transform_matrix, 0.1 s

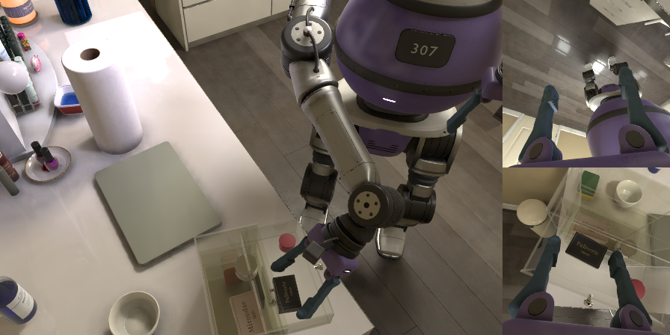R 732 -164 166, 47 -48 -74, -76 -65 -7, 81. L 414 109 314, 0 0 -100, 0 -100 0, 100. Camera 1039 -147 892, -59 -17 -79, -27 96 -1
right matrix: 0.444 -0.761 0.473 0.732 -0.597 -0.645 -0.477 -0.164 0.668 -0.070 -0.741 0.166; gripper: 0.081
left matrix: 1.000 0.001 0.000 0.414 0.001 -1.000 0.000 0.109 0.000 0.000 -1.000 0.314; gripper: 0.100

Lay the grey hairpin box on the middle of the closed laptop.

right matrix: 0.444 -0.760 0.475 0.734 -0.596 -0.646 -0.476 -0.166 0.669 -0.072 -0.740 0.162
left matrix: 1.000 0.001 -0.001 0.414 0.001 -1.000 0.000 0.109 -0.001 0.000 -1.000 0.314
